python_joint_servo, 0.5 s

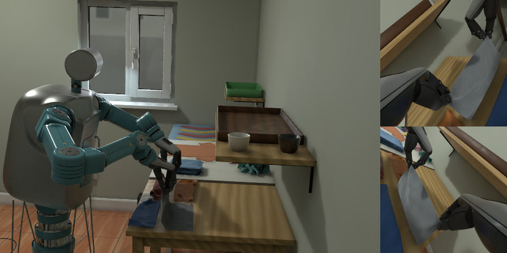R joints 74 67 -68 133 52 -60 42, 476 -199 147, 10 5 -99, 88 47 11, 0, tips 13 43 125, 20 51 126, 4 48 126. L joints 70 24 -67 124 29 -94 61, 480 21 147, 10 -4 -99, -94 33 -11, 0, tips 15 -40 124, 23 -50 125, 4 -45 124. Torso joints 225. Base. Camera 614 -1772 710, -4 98 -21, 100 4 4
right.servo_j([1.291, 1.164, -1.195, 2.317, 0.906, -1.048, 0.733])
right.gripper.move(0.000)
right.move_thumb(0.013, 0.043, 0.125)
right.move_index(0.020, 0.051, 0.126)
right.move_middle(0.004, 0.048, 0.126)
left.servo_j([1.221, 0.416, -1.169, 2.164, 0.514, -1.639, 1.066])
left.gripper.move(0.000)
left.move_thumb(0.015, -0.040, 0.124)
left.move_index(0.023, -0.050, 0.125)
left.move_middle(0.004, -0.045, 0.124)
torso.move(0.225)
base.move(0.000, 0.000, 0.000)

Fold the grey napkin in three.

right.servo_j([1.237, 1.192, -1.223, 2.349, 0.887, -1.015, 0.709])
right.move_thumb(0.017, 0.067, 0.116)
right.move_index(0.019, 0.034, 0.119)
right.move_middle(0.005, 0.041, 0.122)
left.servo_j([1.168, 0.431, -1.205, 2.208, 0.488, -1.640, 1.080])
left.move_thumb(0.018, -0.059, 0.116)
left.move_index(0.019, -0.035, 0.118)
left.move_middle(0.005, -0.040, 0.121)
